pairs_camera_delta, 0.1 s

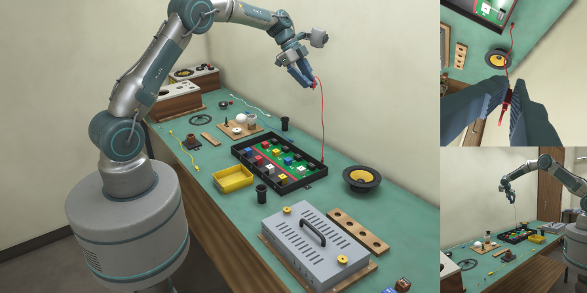R 333 -227 1202, 51 86 7, 72 -47 50, 9. Base. Camera 784, -10 -85 -51

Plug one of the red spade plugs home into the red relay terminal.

position x=+5 y=-20 z=-19 rotation rx=-0.2 ry=+0.2 rz=-0.2 grip=-9 | base forward=+0 left=+0 turn_left=+0.0
